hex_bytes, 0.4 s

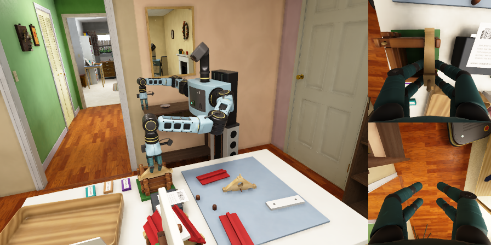R -361 514 1753, 0 100 0, 23 0 -97, 26, tips 18 -21 131, 19 21 131, -19 22 131, -19 -21 131. L -161 532 839, -2 100 3, 33 3 -94, 11, tips 18 13 130, 19 -14 131, -19 -13 131, -19 14 130. Base. Camera 674, -2 36 93, 100 5 0

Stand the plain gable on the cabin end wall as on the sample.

7FF7FC802800800800C388008008008008008008008008008008008008067FC820800800800EC180097C8DA8005D29B88005D39CC800A2C998800800800
